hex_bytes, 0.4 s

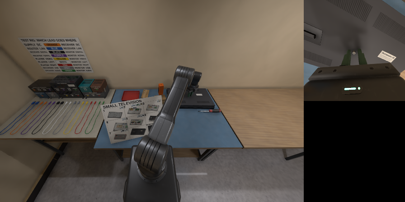R 385 693 770, -1 100 0, 87 0 49, 21. Base. Head 0 45. Camera 757, 0 71 71, 100 0 0

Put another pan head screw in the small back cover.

9017295B97FB7F882BC59800800800800800
